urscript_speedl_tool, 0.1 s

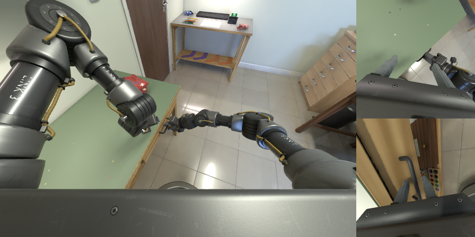R -75 688 425, -69 67 26, 63 74 -23, 35. L -148 506 331, 0 84 54, 94 -18 28, 90. Base. Head 0 54. Camera 1382, 0 81 58, 100 0 0

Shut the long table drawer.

speedl(in_tool([-0.001, 0.002, -0.069, 0.00, 0.00, 0.00]), a=5) # right
rq_move(175) # right
speedl(in_tool([0.000, 0.000, 0.000, 0.00, 0.00, 0.00]), a=5) # left
rq_move(46) # left
set_base([0.000, 0.000, 0.00])
set_head([0.00, 0.00])
